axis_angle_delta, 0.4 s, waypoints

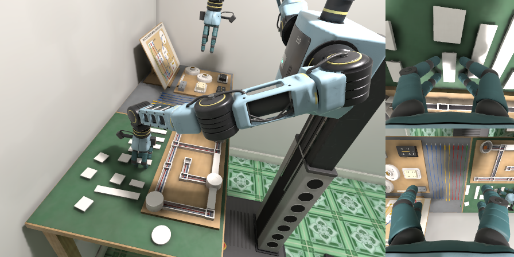R 389 -265 361, 0 0 -100, 0 100 0, 112, tips 19 -66 131, 19 66 131, -19 66 131, -19 -66 131. L 556 144 15, 0 0 -100, 4 -100 0, 34, tips 18 25 131, 19 -25 131, -19 -25 131, -19 25 131. Base. Camera 340 716 658, 6 -79 -62, -98 -15 10

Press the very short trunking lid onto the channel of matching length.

right position: 0.1 0.0 0.0; rotation: -0.24 0.97 0.00 0.1
left position: 0.0 0.0 -0.2; gripper: 1.1; thumb: 0.0 -0.7 0.0; index: 0.0 0.7 0.0; middle: 0.0 0.7 0.0; ring: 0.0 -0.7 0.0
base: 0.0 0.0 0.0
